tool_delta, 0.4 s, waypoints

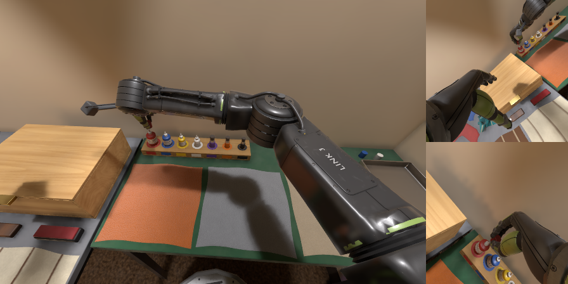R -225 366 457, -5 98 18, -29 -19 94, 6, tips 15 35 124, 23 52 124, 5 60 125, -10 43 56, -22 42 51. L -484 182 151, 0 100 -1, -21 -1 -98, 96, tips 15 12 123, 21 -106 124, 4 -106 125, -13 -107 122, -28 -104 102. Base. Head -8 45. Camera 494, 0 71 71, 100 0 0

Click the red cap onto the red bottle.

R505498507502494498494t498513495i499497499m501488495r500500500l500500500 L500500500 B500500500 E500500
